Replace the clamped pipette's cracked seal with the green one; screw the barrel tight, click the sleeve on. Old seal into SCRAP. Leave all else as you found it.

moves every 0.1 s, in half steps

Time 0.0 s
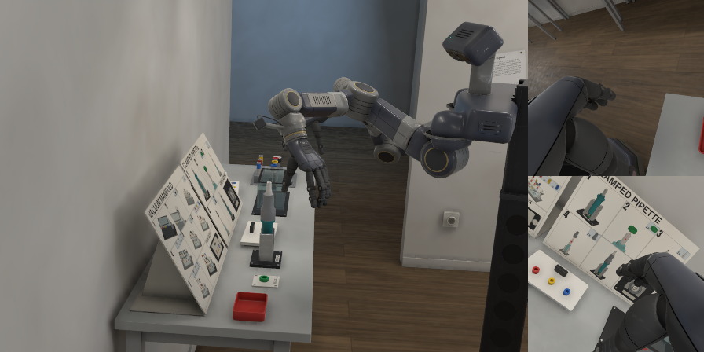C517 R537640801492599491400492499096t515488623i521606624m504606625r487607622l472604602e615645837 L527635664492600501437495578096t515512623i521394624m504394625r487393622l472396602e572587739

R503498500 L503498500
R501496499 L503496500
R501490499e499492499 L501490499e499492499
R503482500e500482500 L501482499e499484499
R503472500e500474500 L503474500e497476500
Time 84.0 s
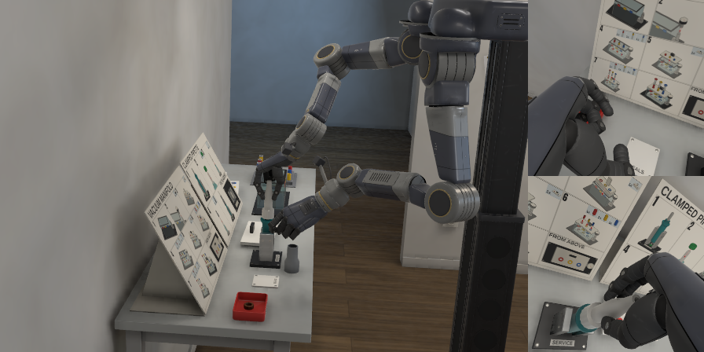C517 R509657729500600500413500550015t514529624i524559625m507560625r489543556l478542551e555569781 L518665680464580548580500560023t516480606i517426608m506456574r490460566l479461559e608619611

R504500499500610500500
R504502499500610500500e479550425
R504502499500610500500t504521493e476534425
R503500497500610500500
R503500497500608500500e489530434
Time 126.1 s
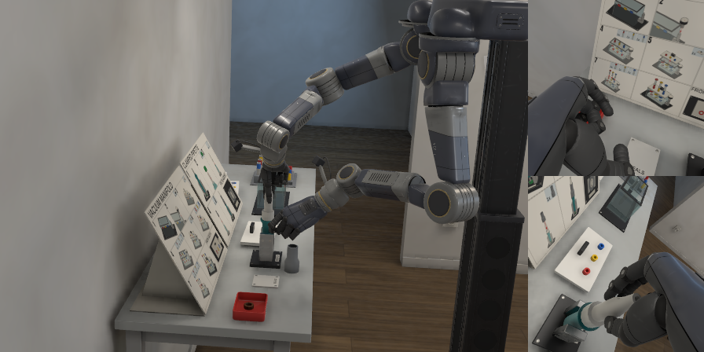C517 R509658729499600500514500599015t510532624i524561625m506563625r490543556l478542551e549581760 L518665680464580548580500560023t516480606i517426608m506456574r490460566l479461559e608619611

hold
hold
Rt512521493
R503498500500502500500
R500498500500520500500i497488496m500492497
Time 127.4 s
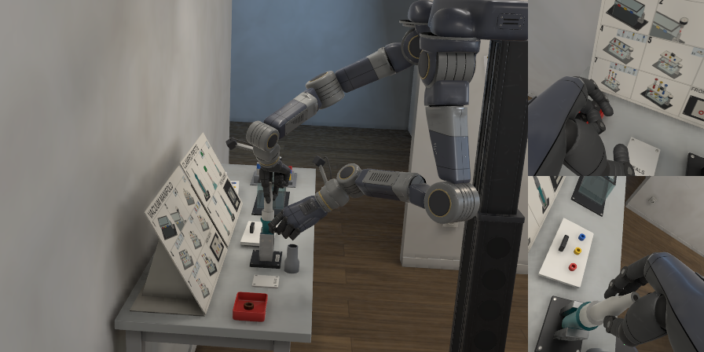C517 R509658729500600500535500594015t512532624i524562625m506561625r490543556l478542551e549583756 L518665680464580548580500560023t516480606i517426608m506456574r490460566l479461559e608619611

hold
R500498503
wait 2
Rt508521493 Lt500501501i500499502m500500501
Lt501505508i500492510m500499511
Lt502515516i501480517m499488533
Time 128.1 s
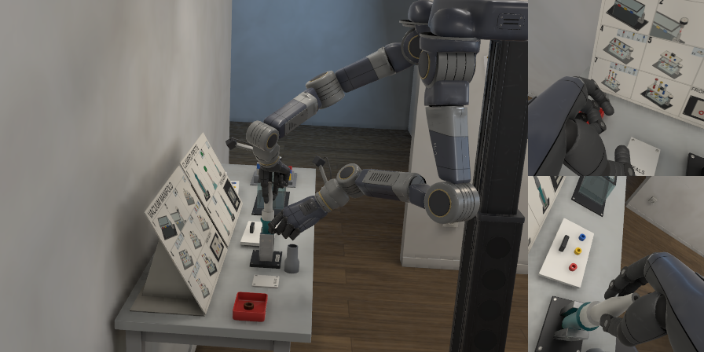C517 R509658729500600500535500594015t516531624i524561625m506561625r490543556l478542551e549583756 L518665680464580548580500560029t517483611i516421614m506457580r490460566l479461559e608619611

Lt500526516i503473514m499459547
Lt499526509i506478506m500445539
Li503489500m501450519
Lt498508499i505496500m501472503
Li503499500m501488499
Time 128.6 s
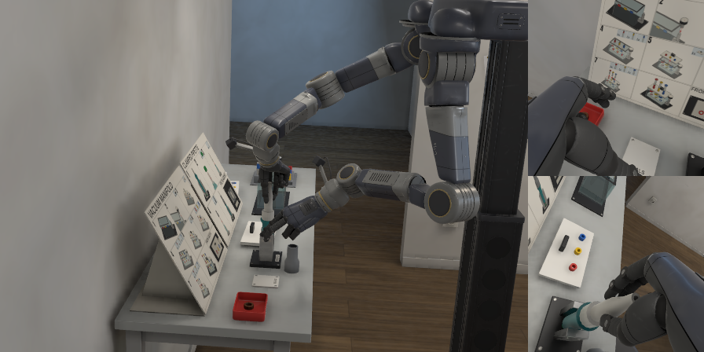C517 R509658729500600500535500594015t516531624i524561625m506561625r490543556l478542551e549583756 L518665680464580548580500560096t516511623i522394624m506397626r490460566l479461559e608619611

hold
Rt504511497i499494498m500495498 Lt500491501i501508501m500509500
R500496503t500501500i500499500m500499500 Lt500486501i500512501m500512500
Rt500499500i500502500m500502500 Lt500485501i500513500m500512500
R501494501500500500500t501498500i500503500m500503500 Lt500488500i500511500m500512500
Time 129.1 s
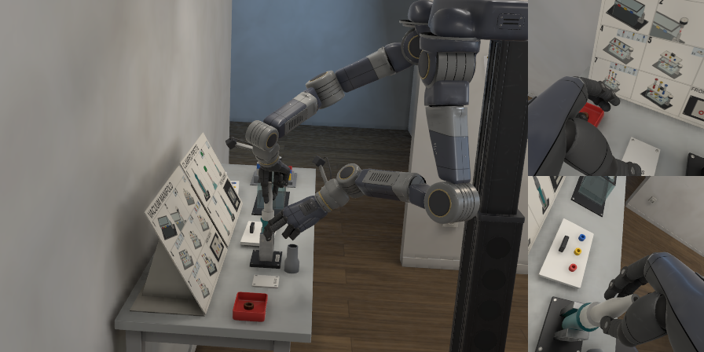C517 R509658729500600500535500594019t515528625i524562625m506563625r490543556l478542551e549583757 L518665680464580548580500560075t515497624i524408625m506407625r490460566l479461559e608619611

R501490501500496500500t501497500i500504500m500504500 Lt500487500i500511500m500512500
R503482500500490500500t501493499i500508500m500508500r500499502l500499501 Lt500493500i500511500m500512500
R504470499500484500500t500492499i500508500m500508500r500497503l500500503 Lt500494500i500504500m500505500
R504454499500476500500t499494500r500498506l500499504 Lt500501500m501500500
R503442500500468500500t499498500i500503500m500503500r500499504l501497504e494466529 Lt500496500i500501500m500501500r500500499l500500499
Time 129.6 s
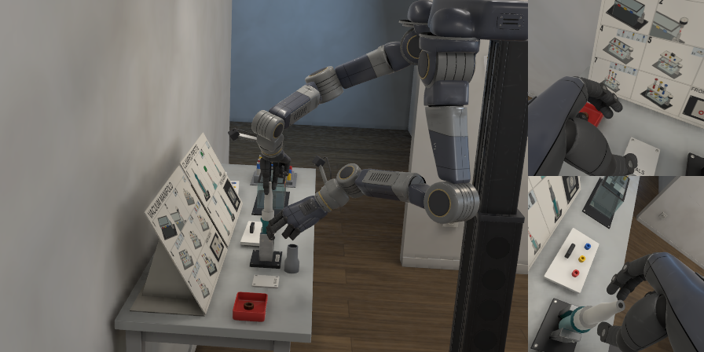C517 R509649729500600500520500598036t515520624i524572625m506572625r490540560l478541554e548580760 L518665680464580548580500560056t515488624i524417626m506418625r490460566l479461559e608619611

R503438503500466500500r500500503l501498505e494460532 Lt500498500i500503500m500502500r500500501l501500500
R505446506499470501500r500500502e498464534 Lt500497500i500502500r500500499
R508458512500474503500r500500502e505474536 Lt500501500m500501500r500500501l500500501
R511472528498478507500r500500502l500500502 Lt499500500i500501500
R520484546495480515500r500500502
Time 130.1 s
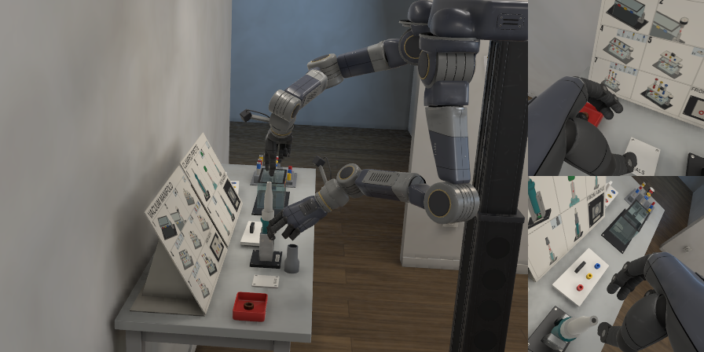C517 R510637734495600498493501600037t515521624i524572625m506573625r490540564l479539559e550572771 L518665680464580548580500560051t515486624i524420626m506420625r490460566l478461560e608619611

R526490562493480522500r500500502
R531492574492480524500r500500502e570478593
R534492577492480524500e583470592 Lt501500500
R533492575493478525500e597470587
R531494574493478525500e610468581 L505504506500504500500
